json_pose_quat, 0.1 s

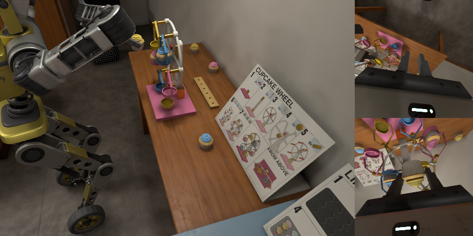R 437 -76 311, 78 -21 -59, 28 96 2, 58. L 318 202 372, 18 -29 -94, 18 95 -26, 24. Base. Camera 117 -960 768, 36 62 -70, 86 -50 0
{"right": {"position": [0.437, -0.076, 0.311], "rotation": [0.448, 0.129, 0.883, -0.056], "gripper": 0.058}, "left": {"position": [0.318, 0.202, 0.372], "rotation": [0.104, 0.077, 0.982, -0.140], "gripper": 0.024}, "base": [0.000, 0.000, 0.000]}

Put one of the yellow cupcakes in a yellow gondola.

{"right": {"position": [0.454, -0.062, 0.318], "rotation": [0.470, 0.109, 0.874, -0.056], "gripper": 0.054}}
